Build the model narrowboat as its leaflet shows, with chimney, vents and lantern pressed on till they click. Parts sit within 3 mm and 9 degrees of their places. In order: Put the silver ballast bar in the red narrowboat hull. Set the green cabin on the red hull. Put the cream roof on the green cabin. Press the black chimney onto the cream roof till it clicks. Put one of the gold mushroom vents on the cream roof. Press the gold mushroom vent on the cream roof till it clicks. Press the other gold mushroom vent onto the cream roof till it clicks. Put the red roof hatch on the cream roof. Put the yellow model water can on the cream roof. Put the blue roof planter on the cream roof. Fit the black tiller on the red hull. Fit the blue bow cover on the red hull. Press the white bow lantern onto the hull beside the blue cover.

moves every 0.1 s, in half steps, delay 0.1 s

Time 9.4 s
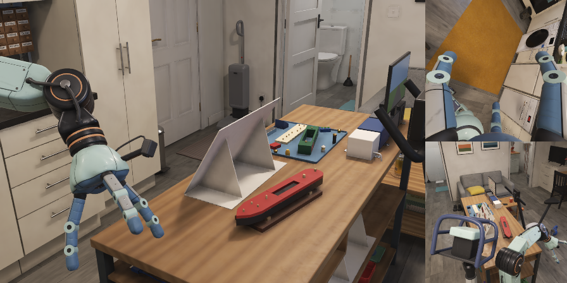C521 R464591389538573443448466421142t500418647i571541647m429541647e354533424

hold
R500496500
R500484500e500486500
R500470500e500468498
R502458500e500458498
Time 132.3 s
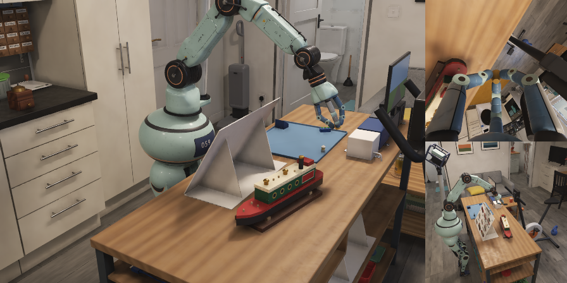C521 R605624607539588473572452449015t500485646i514508646m487508647e518524667

R436496404504526500500
R426502411511528509500
R421508419519528521500
R419512423526526528500
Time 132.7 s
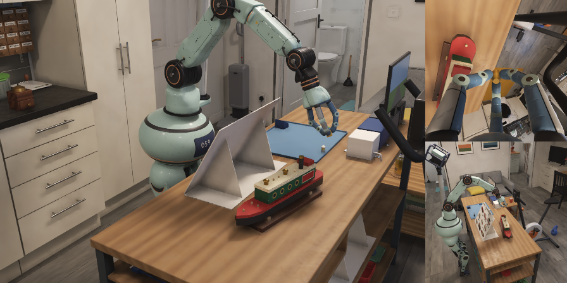C521 R590624586531591471561458433015t500485646i514508646m487508647e515526659

R420514429530520532500
R420518435532516532500
R424526443528512528500
R429536453523508522500
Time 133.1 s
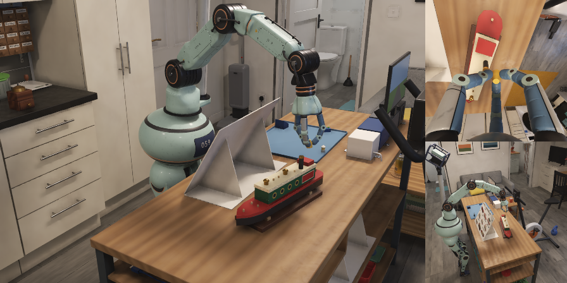C521 R572627572506599489556488418015t500485646i514508646m487508647e516537645

R454548471513504513500
R479554487
R492542495
R498526500
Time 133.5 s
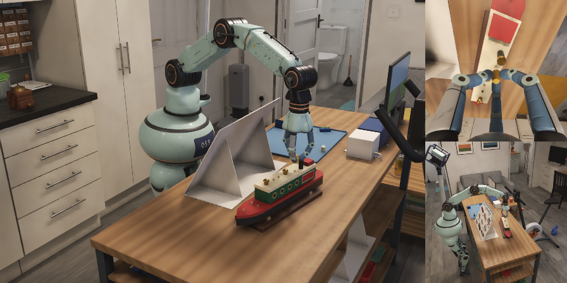C521 R563638566498600498554499416015t500485646i514508646m487508647e516548636

hold
hold
hold
hold
R500508500
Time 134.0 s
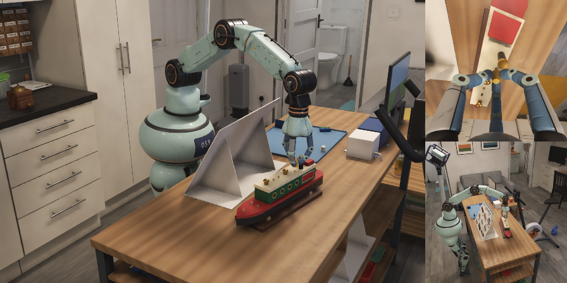C521 R563640566498600497554499416015t500485646i514508646m487508647e516549635

R500514502502500502500
R500514502
R500510500
R500512500
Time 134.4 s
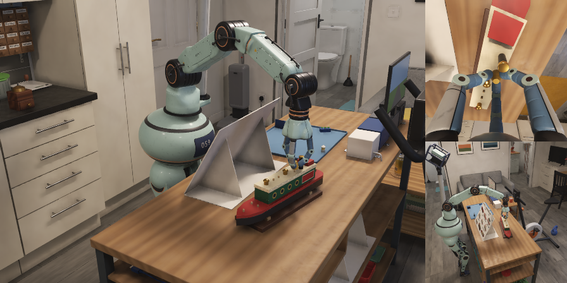C521 R563642567497600498555500416015t500485646i514508646m487508647e517550635

R500512500
R500510500
R500508500m506495497
hold
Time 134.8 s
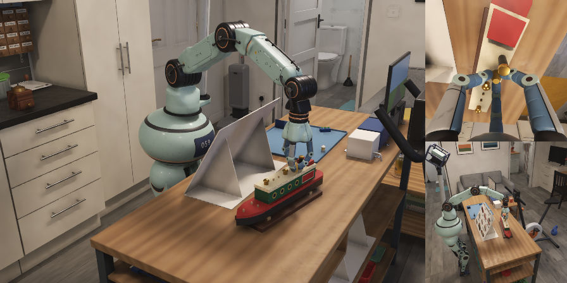C521 R563644567497600498555500416015t500485646i514508646m487508647e517551634

hold
hold
Rt500502499i497498499m503498498
Rt500500499i500499500m501500500
Rt500498500i502501500m498501500
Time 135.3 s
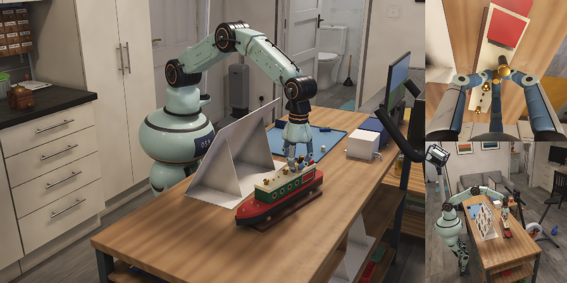C521 R563645567497600498555500416016t500484646i514508646m486508647e517551634

Rt500496500i504502500m497502500
hold
Ri501501500m497502500
Ri500501500
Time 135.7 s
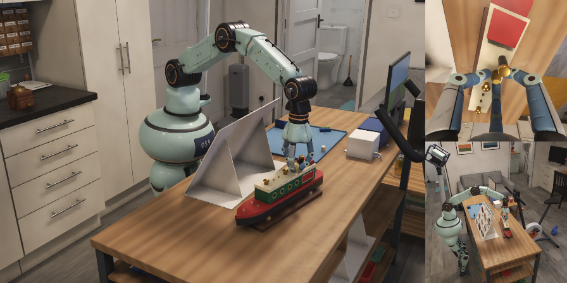C521 R563645567497600498555500416023t500480646i517510646m484510647e517551634

Ri500501500
hold
Rt500499500i501500500
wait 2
R500484500t500492500i507504500m493504499
R500466502500500498500
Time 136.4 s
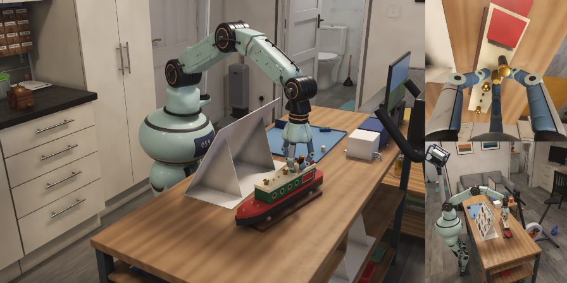C521 R563644567497600498555500416029t500477646i519511646m481511647e517551634

R501452508496500496500m494503500
R505442518492500493500
R512444535485500489500
R519454549479502483500
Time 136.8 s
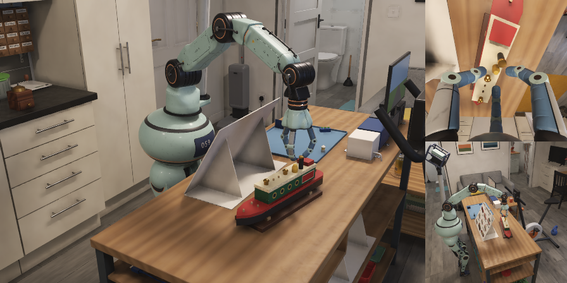C521 R564632570503600492554492416041t500472646i524514646m475514647e514539641

R524462564475502476500
R525468574476502474500
R529472584476504470500
R532476590476506466500
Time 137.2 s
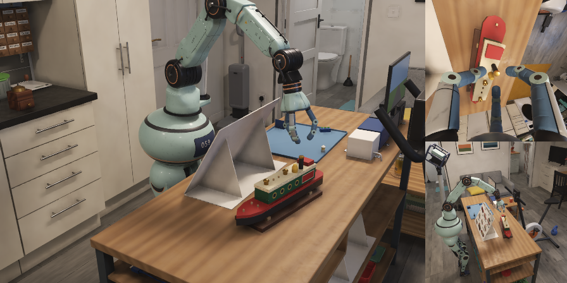C521 R569625583519595475550469419041t500472646i525514646m475514647e509525654

R538480601484506465500
R541484611492506465500
R543486611502506474500
R545488611511506481500
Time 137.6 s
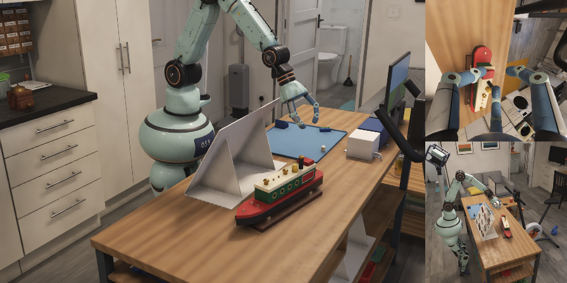C521 R578621606540584464535450421041t500471646i525514646m475514647e503514671

R547492613517504485500
R549496613519504489500
R549502613522504493500
R549508615524506496500
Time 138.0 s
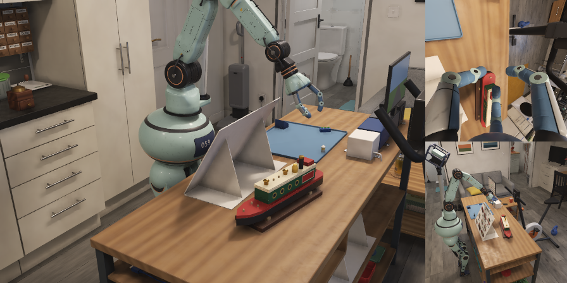C521 R588619630547584472527456414041t500471646i525514646m475514647e501510680

R549514613524506498500
R549520613524504500500
R547528609522504499500
R547534611522506497500
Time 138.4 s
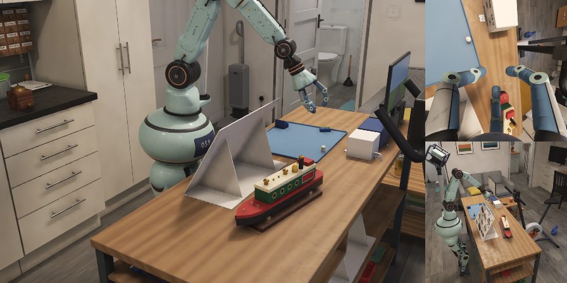C521 R599624658547587485521473406041t500471646i525514646m475514647e507512686

R547538609522506499500
R545542605522506505500
R545546607520506505500
R545550607518508501500
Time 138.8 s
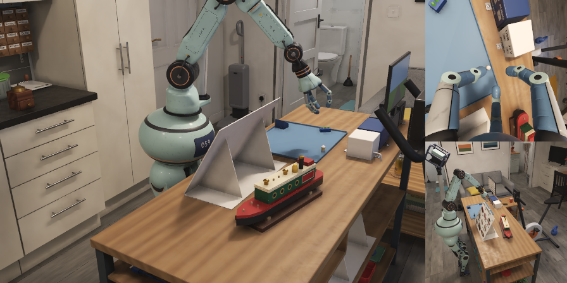C521 R608631678545589495517486402041t500471646i525514646m475514647e515515689

R543550603518508501500
R542554601518506505500
R542556599515506515500
R544560597512506527500
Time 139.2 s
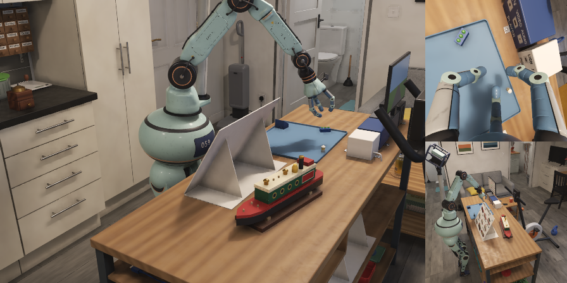C521 R617643701542591503511498401041t500471646i525514646m475514647e527523696

R540560589508506537500
R535556576501504540500
R528550562496504536500
R523546552494502530500
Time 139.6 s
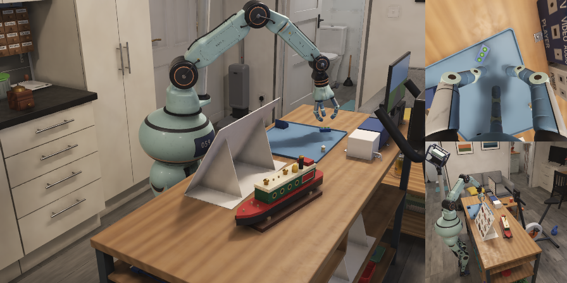C521 R625657721513599503506503400041t500471646i525514646m475514647e546544707

R518538539495502522500
R512532529495500516500
R507524518497500510500
R503518508
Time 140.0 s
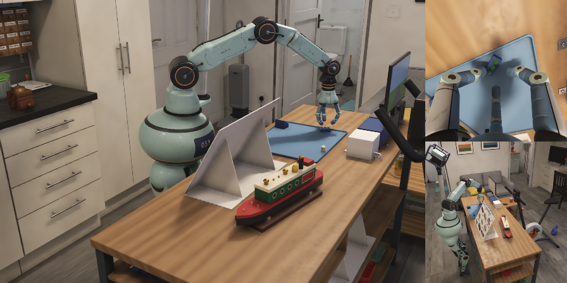C521 R627664727499600500505500400041t500471646i525514646m475514647e553558713

R502510502
hold
R500500500
hold
hold
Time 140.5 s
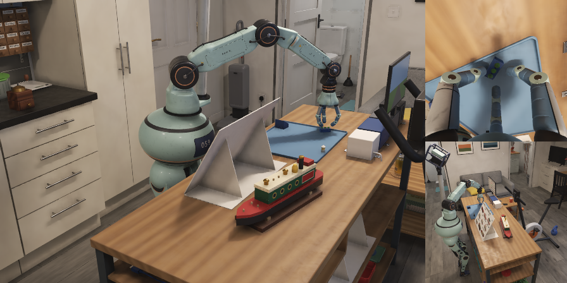C521 R627665728499600500505500400041t500471646i525514646m475514647e554559713

R500506500
R500512500
R500514500
R500516500
R498520500
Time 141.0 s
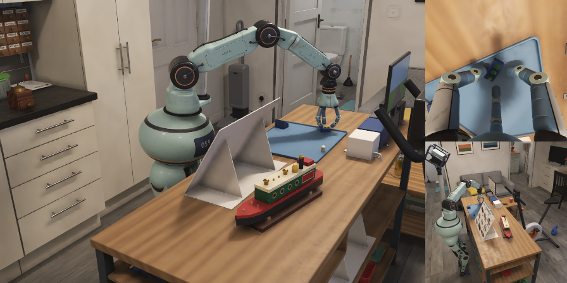C521 R627667728500600500505500400041t500471646i525514646m475514647e554561713

R498524500
R500520500
R502514500
hold
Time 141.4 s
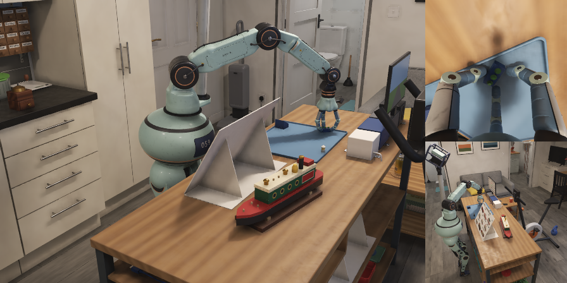C521 R627672728499600500505500400041t500471646i525514646m475514647e555563713

R500502500
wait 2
Rt500503502i497499501m503499501
hold
Rt500503501
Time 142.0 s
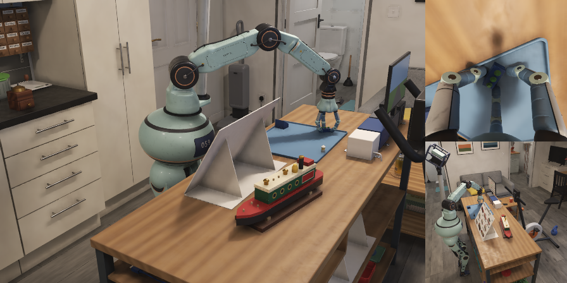C521 R627672728500600500505500400040t500472647i524514647m476514647e555563713

Rt500506500i497498500m503498500
Rt500506499i497498500m504497500
Rt500506499i497498500
Rt500508498i497497500m504497499
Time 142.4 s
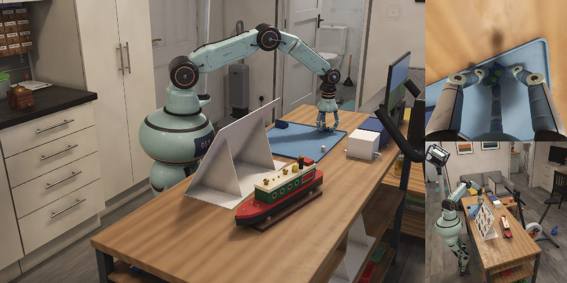C521 R627672728500600500505500400032t500477648i521513647m479513648e555563713

Rt500509497i497496499m505495498
Rt500510496i496494498
Rt500510496i496493498m504493498
hold
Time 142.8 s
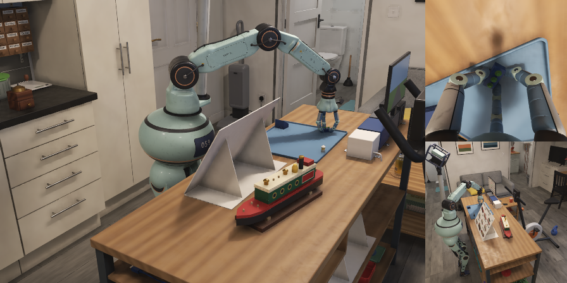C521 R627672728500600500505500400029t500479648i520513648m481513648e555563713

Rt500510496i497492498
hold
R500494500
R500486500
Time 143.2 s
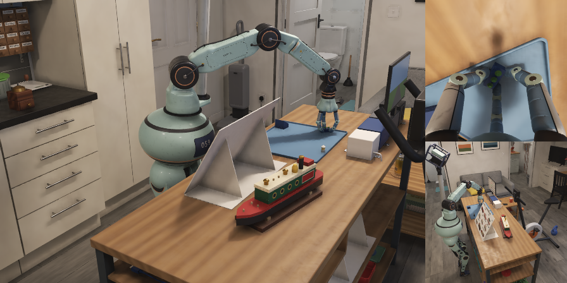C521 R627672728499600500505500400028t500479648i520512648m482513648e555563713

R500476500
R500472500
R500480500
hold
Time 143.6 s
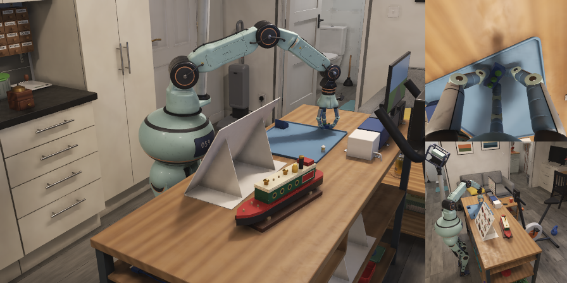C521 R627667728500600500505500400028t500479648i520512648m482513648e554560713

R500500500
hold
R498498500
R496494496500500496500
R495486490503500492500
R491478479505500486500
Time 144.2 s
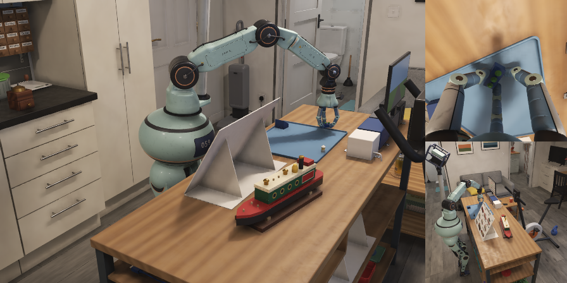C521 R627667727501600500505500400028t500479648i520512648m482513648e553559713

R486472467505500480500
R477462454508498472500
R470454442506496468500
R463448427502494472500
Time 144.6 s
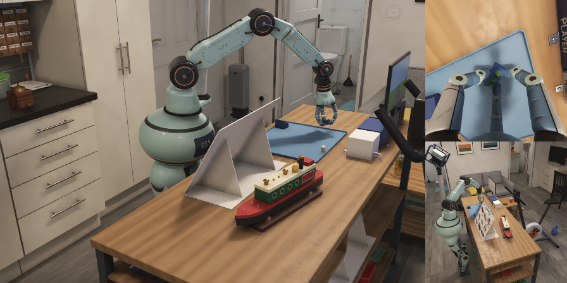C521 R623659719519598505506504400028t500479648i520512648m482513648e543540705

R457446415495494478500
R456450409491492487500
R454452403488490495500
R454456399488488499500
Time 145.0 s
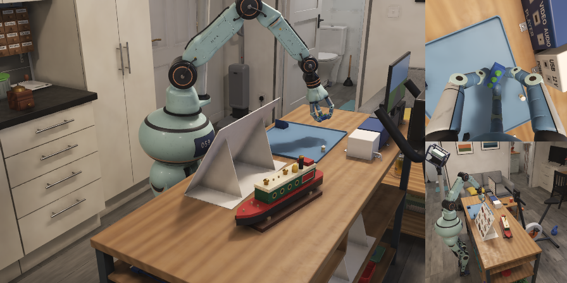C521 R616649703532595504512501401028t500479648i520512648m482513648e533529698

R454460399486488501500
R453464397486488503500
R453466397486486503500
R451468393484486503500
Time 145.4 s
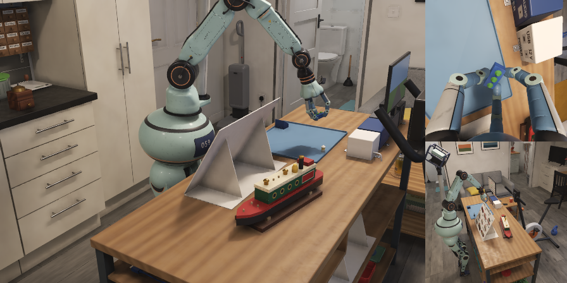C521 R604639678533594498522490403028t500479648i520512648m482513648e520519688

R451470395484488503500
R451474395486488505500
R451478393486488507500
R453482393486488507500
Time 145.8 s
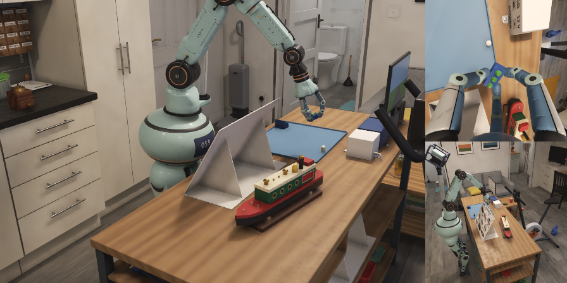C521 R595633657532594492531481407028t500479648i520512648m482513648e513515683

R451486393484488507500
R451490393482488503500
R451494393480488501500
R449498390476490498500
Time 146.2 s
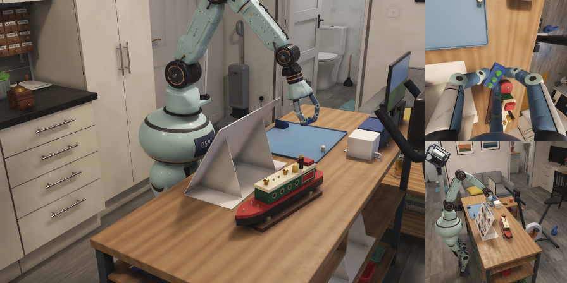C521 R583630631530594483542471414028t500479648i520512648m482513648e507514675

R449502390474490498500
R449506390476490500500
R449508390478490505500
R449510388479490509500
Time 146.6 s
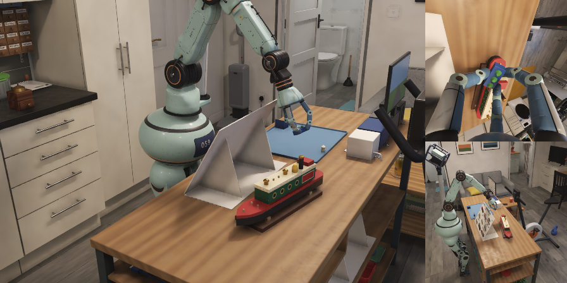C521 R573630610533590471547458422028t500479648i520512648m482513648e504515670

R451512393483490511500
R453512393493490518500
R453512393504492526500
R456512399516494529500
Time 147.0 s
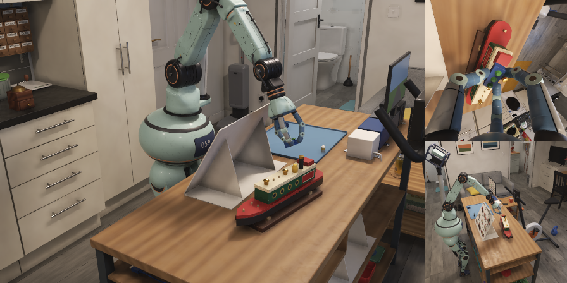C521 R562632586528589465557455431028t500479648i520512648m482513648e504519660

R464512411522494527500
R469512424525496524500
R472514430527498520500
R476514440525498516500
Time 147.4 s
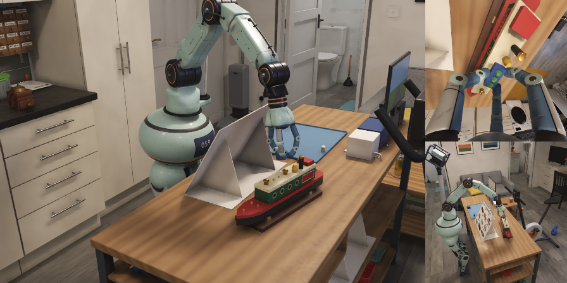C521 R553635567510597480567479429028t500479648i520512648m482513648e507531644

R479514449521498511500
R482514463516498507500
R488514473512498505500
R493514484
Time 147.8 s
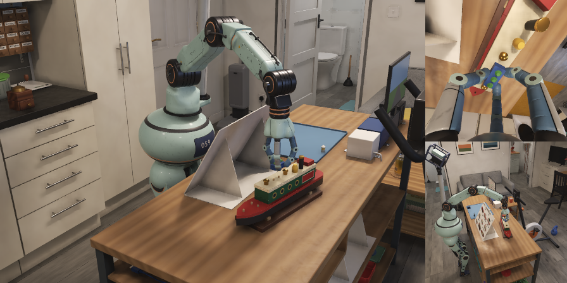C521 R548638556501600497570497428028t500479648i520512648m482513648e508548631

R497516492
R498510496
hold
hold
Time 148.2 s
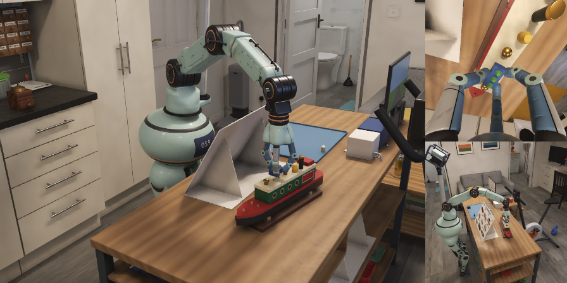C521 R547641553500600499570499429028t500479648i520512648m482513648e508553628

hold
R502508500
R502514500
R500516500500500498500
R500512500
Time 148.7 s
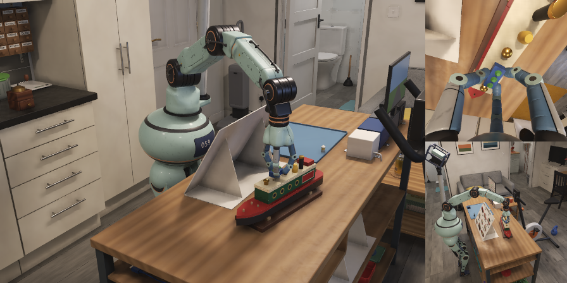C521 R547643553500600499570499429028t500479648i520512648m482513648e509553627

R500512500
R500512500
R500510500
R500506500
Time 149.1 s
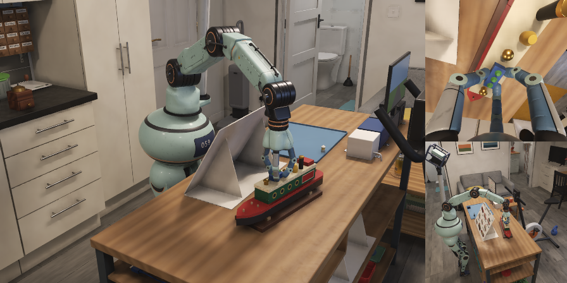C521 R547646553501600499570499429028t500479648i520512648m482513648e509554627

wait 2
Rt500505498i498496499m502497499
Rt500499500i499500500m500499500
Rt500498500i502501500m498501500
Rt500496500i504502500m496502500
Rt500490499i510504499m491504499
Rt500488499i510504499m489504499
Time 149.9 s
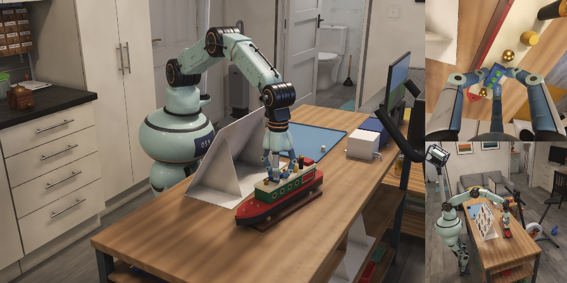C521 R547646553501600499570499429034t500476648i522514648m480514648e509554627

Rt500489499i505502499m492502499
Rt500496499i501500499m498500499
Rt500502500i499499500m501499500
Ri499499500
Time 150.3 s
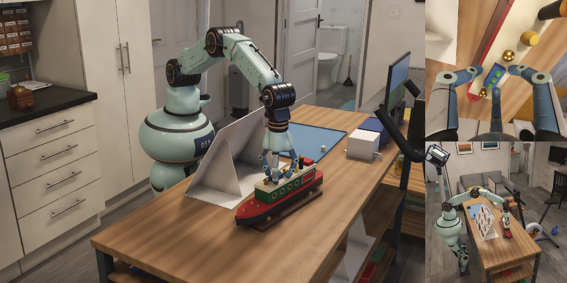C521 R547646553501600499570499429052t500465646i529517647m471517647e509554627

hold
Rt500501500
Rt500501500
R502492502498500500500
R504478504
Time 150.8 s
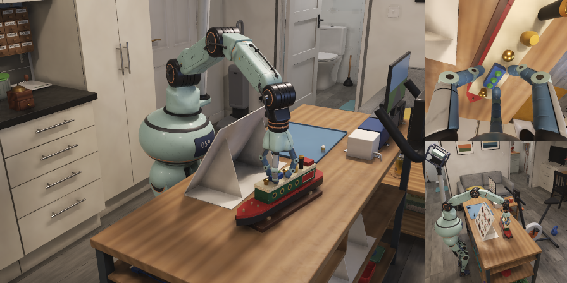C521 R547646553501600499570499429048t500468647i528516647m472516647e509554627

R513464515492500497500
R528454532486500493500
R545448553481496491500
R559444574475492488500
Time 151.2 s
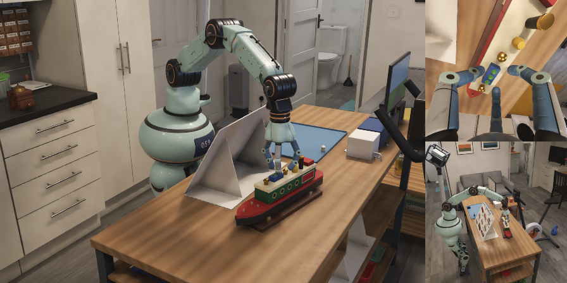C521 R550639557504600493570493429048t500469647i528516647m472516647e509546632

R562450588475488486500
R560458600479484485500
R555468606485480487500
R553474612492476493500
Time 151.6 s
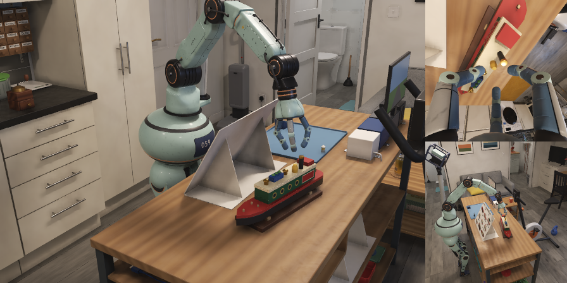C521 R565627578517595475575471440048t500469647i528516647m472516647e508523656

R549482611498474498500
R547486613502474500500
R547486617506472502500
R543488617508472507500
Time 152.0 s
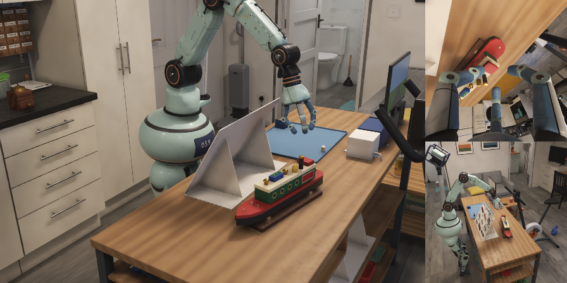C521 R575624600523594476583468455048t500469647i528516647m472516647e507518666

R541492617508474507500
R536494621508474505500
R528498620508474507500
R520502620509474511500
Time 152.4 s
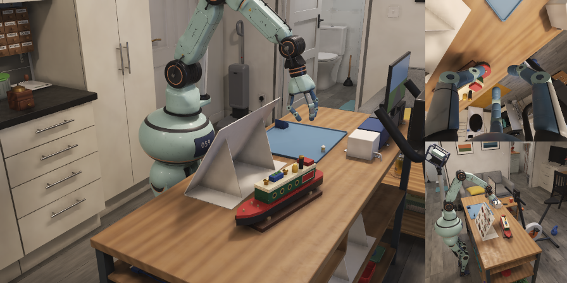C521 R583622626523596484592473471048t500469647i528516647m473516647e507514675

R506510621509474513500
R486518619505472508500
R461530610504472502500
R436542594502474500500
